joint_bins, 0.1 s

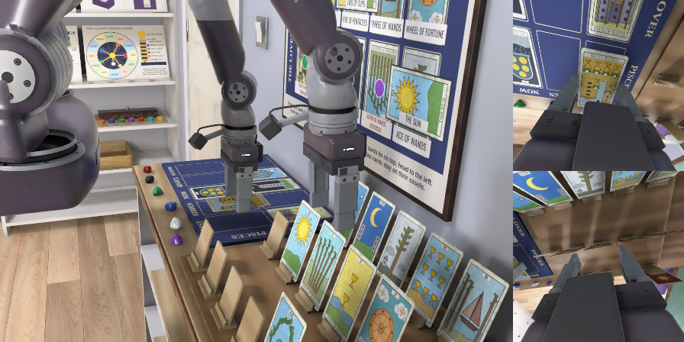R joints 13 23 26 95 2 32 -13, 457 -278 171, 6 0 -100, -3 -100 0, 73. L joints -23 40 25 95 0 21 22, 418 39 66, -1 0 -100, -2 -100 0, 70. Torso joints 750. Base. Camera 109 -901 481, 33 88 -34, 94 -34 2

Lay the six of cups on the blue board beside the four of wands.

128 130 128 127 128 128 126 197 128 129 128 127 128 128 128 184 128 128 128 128
